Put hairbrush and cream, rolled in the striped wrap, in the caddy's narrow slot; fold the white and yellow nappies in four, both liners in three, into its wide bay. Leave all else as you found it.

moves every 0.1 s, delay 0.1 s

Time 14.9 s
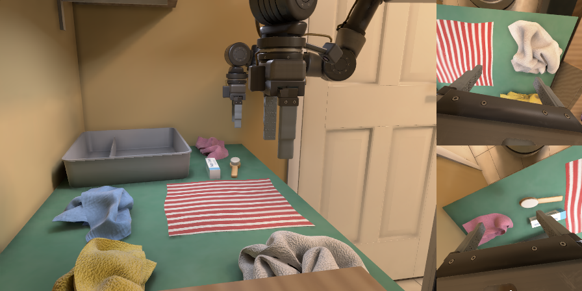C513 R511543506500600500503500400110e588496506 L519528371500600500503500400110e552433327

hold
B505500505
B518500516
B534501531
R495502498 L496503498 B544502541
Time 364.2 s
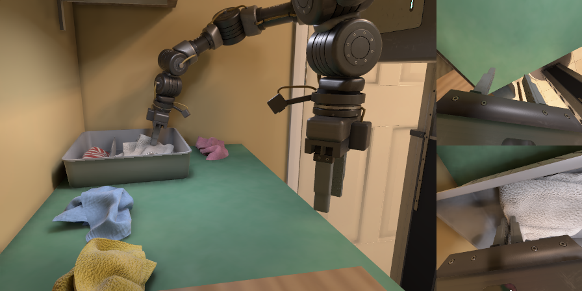C513 R437564526470595510523518404007e506464537 L538547360500600500557500582059e548452307

R496503514497500500500
R497503513
R498502511
R498502508499500500500
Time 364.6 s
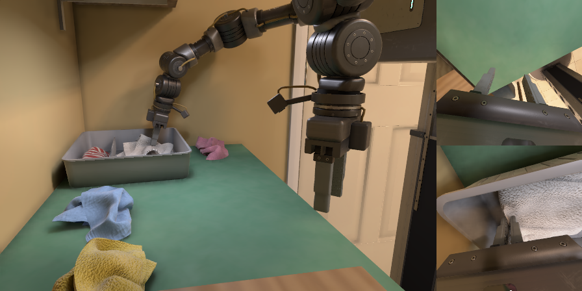C513 R436566532471595507523514404007e507466539 L538547360500600500557500582059e548452307

R499501505
R499500502499500500500
hold
hold
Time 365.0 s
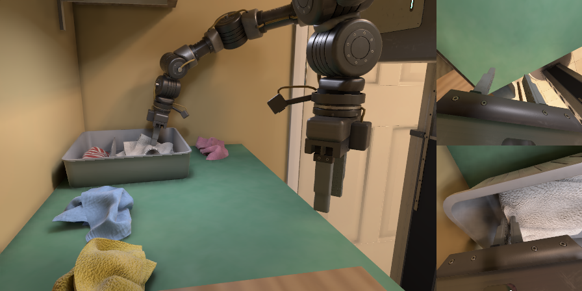C513 R436566534471595506523513404007e507466540 L538547360500600500557500582059e548452307

hold
R500500500500500500504
R500499499500500500514
R501497499
R502494498500500500514
R502492498
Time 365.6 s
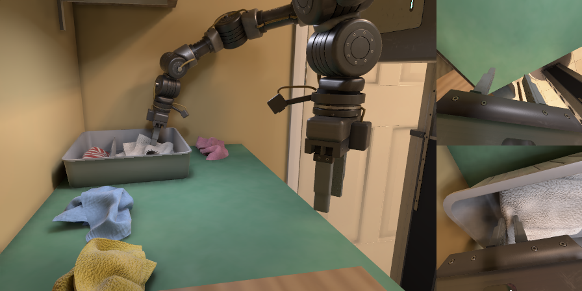C513 R436566534471595506523513404021e507466540 L538547360500600500557500582059e548453307

R503490497
R504485494502499500500e498485503
R505480490504498500504
R505475487506497500500
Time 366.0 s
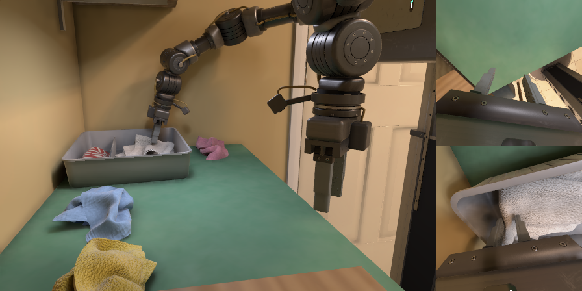C513 R437562533471595506523514404025e508462542 L538547360500600500557500582059e548453307

R505474485507496500500
R504475481508495500500
R503479477509494500506
R502483472510493499500
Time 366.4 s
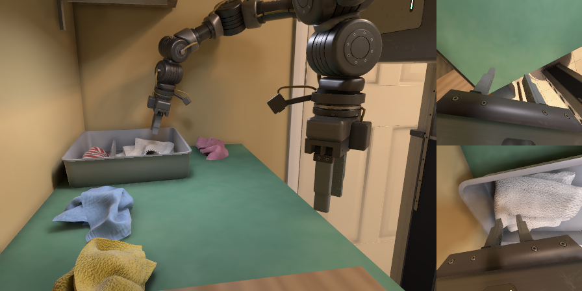C513 R439551526469594514529524407035e506453539 L538547360500600500557500582059e548453307

R501485468510493499503e491494475
R501486465510492499500
R501486466509492499500
R501488472508493499500
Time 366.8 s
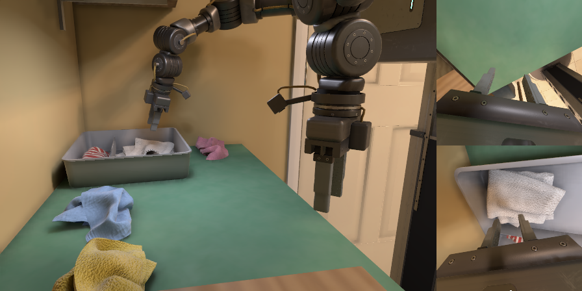C513 R439546515469592522537534414038e503451532 L538547360500600500557500582059e548452307

R501491479506495499500
R501496488
R500499495501499500503
hold
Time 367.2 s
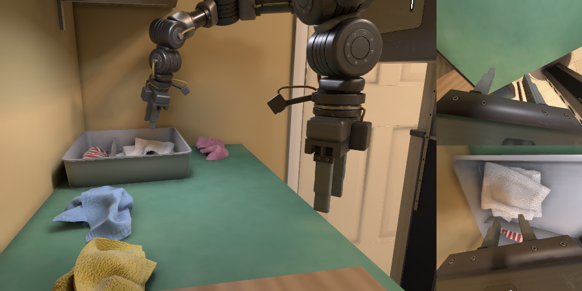C513 R439542506468590528544540420038e500449523 L538547360500600500557500582059e548453307

hold
hold
hold
hold
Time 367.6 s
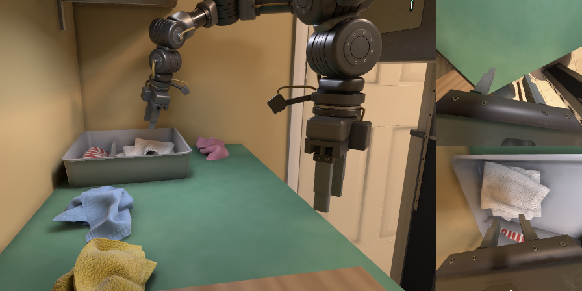C513 R439543506467590528544540420041e500449523 L538547360500600500557500582059e548453307

R499502507498502500500
R499505515496504500500
R498509525493506501500
R498511531491508501504
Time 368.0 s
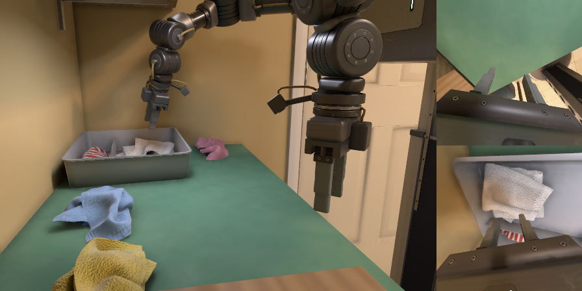C513 R439544509468591526541538417041e501450525 L538547360500600500557500582059e548453307

R497512535490509501500
R497512535490510501505e511507529
R497513532490509501500e510508525
R497514528491507501500e510508521
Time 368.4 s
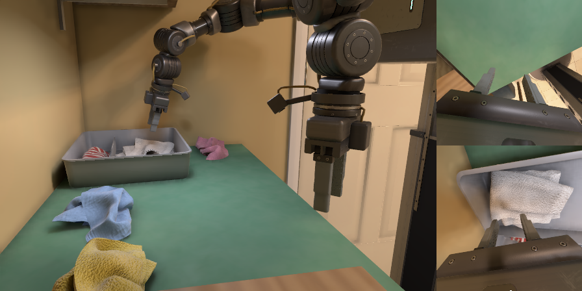C513 R438549522470594518530527408046e504453536 L538547360500600500557500582059e548453307

R497516522492505500500
R497519516493503500500
R496520512494501500500
R497519511494501499500
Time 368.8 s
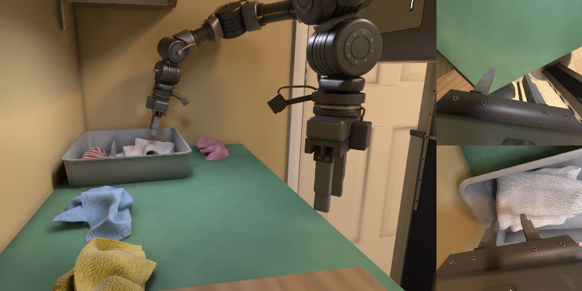C513 R436556531471595509524516404046e507459542 L538547360500600500557500582059e548453307

R498517507
R499516504
R500514502
R499513501
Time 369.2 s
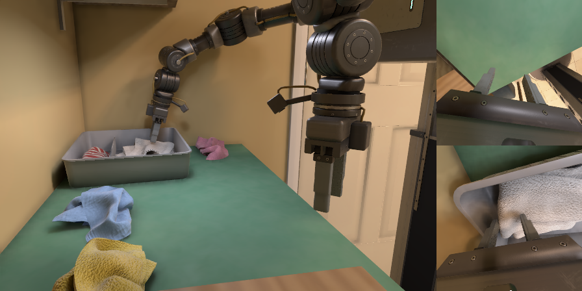C513 R436562533472596505524512404046e508463541 L538547360500600500557500582059e548453307

R500511501
R500508501
hold
R500501500
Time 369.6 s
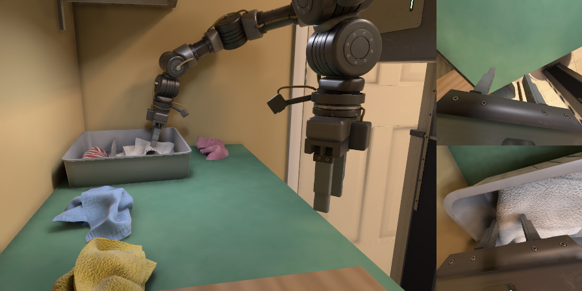C513 R436566533472596505524513404046e507467540 L538547360500600500557500582059e548452307

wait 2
R500501500
R500502500
R500503500
R499503500
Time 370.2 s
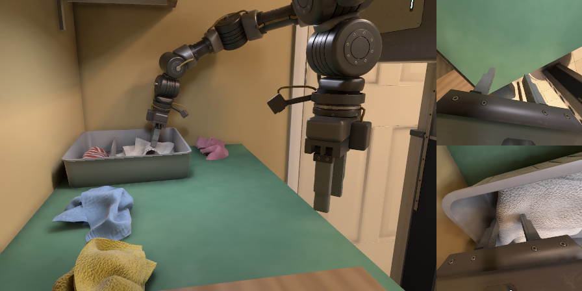C513 R436566533472596505524513404046e507467539 L538547360500600500557500582059e548453307

hold
hold
R500501500500500500493
R500502500
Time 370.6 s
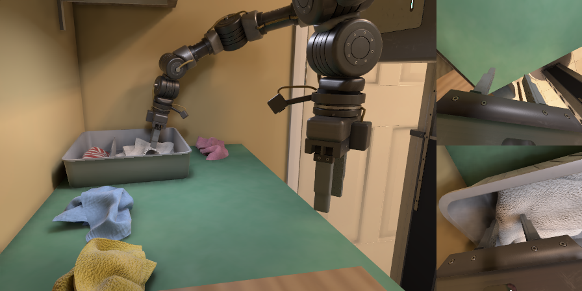C513 R435567533472596505524513404046e507468539 L538547360500600500557500582059e548452307

hold
hold
R500501501500500500494
R499502501
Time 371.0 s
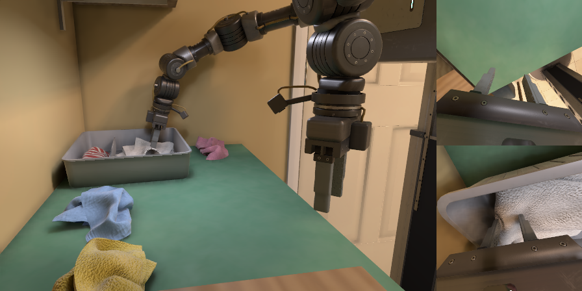C513 R435567533472596505524512404039e507468539 L538547360500600500557500582059e548453307

R499502501500500500497
hold
R500502501 L500500500
hold
R499502501501500500496
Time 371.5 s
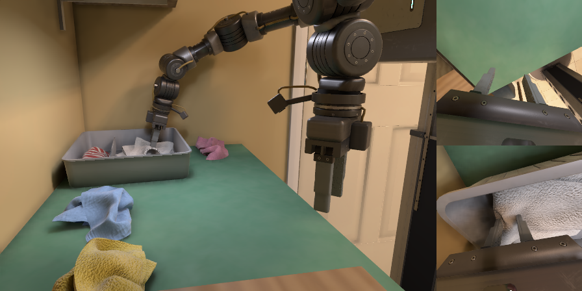C513 R435568533472596505524512404031e507469538 L538547360500600500557500582059e548453307

R499502501
R500502501500500500497
R500502501500500500490
R500503501
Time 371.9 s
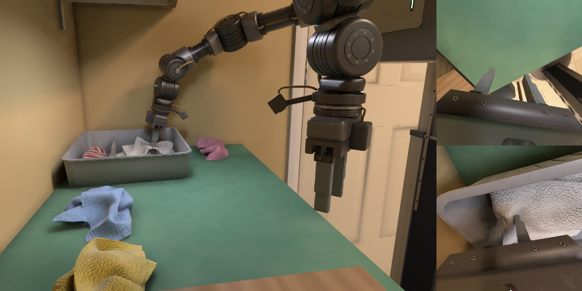C513 R435568533472596505524512404024e507469538 L538547360500600500557500582059e548453307

R500503501500500500509
hold
R500502501
hold
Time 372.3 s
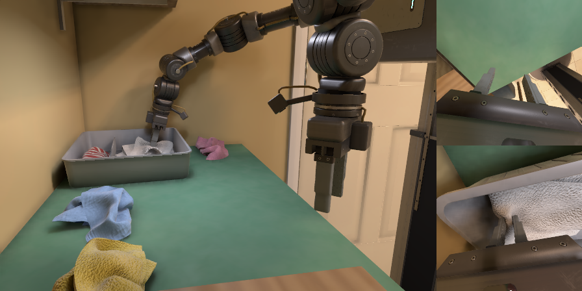C513 R435568533471596505524512404017e507469538 L538547360500600500557500582059e548453307

hold
R500502500501500500493
R500503500
hold
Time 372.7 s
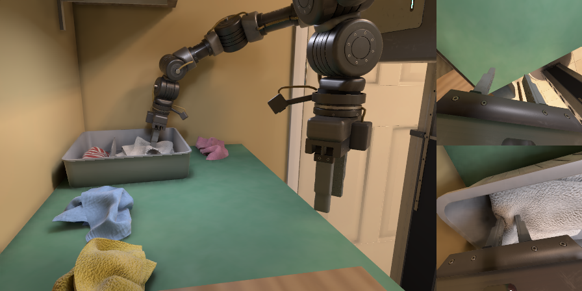C513 R435568534471596505524512404024e507469538 L538547360500600500557500582059e548453307

hold
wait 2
R500503501500500500493
hold
R500503501
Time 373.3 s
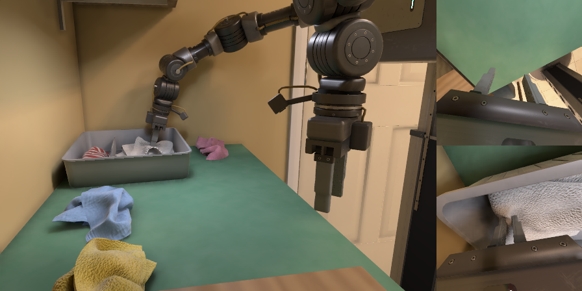C513 R435568533471596505524512404014e507469538 L538547360500600500557500582059e548453307

hold
R500503501500500500494
hold
hold
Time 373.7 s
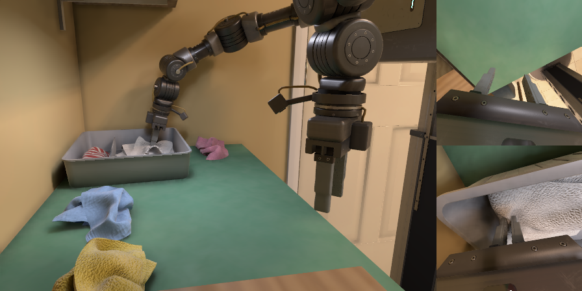C513 R435568533471596505524512404010e507469538 L538547360500600500557500582059e548453307

R500503501
R500504501501500500495
R500504500501500500495
R500503500
R500503500500500499500
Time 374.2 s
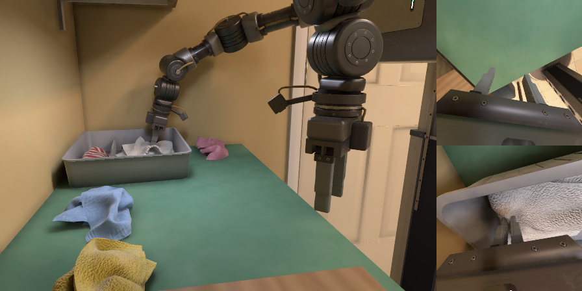C513 R435568534471595506524513404008e507469538 L538547360500600500557500582059e548453307

hold
hold
R500503500500500500500
hold
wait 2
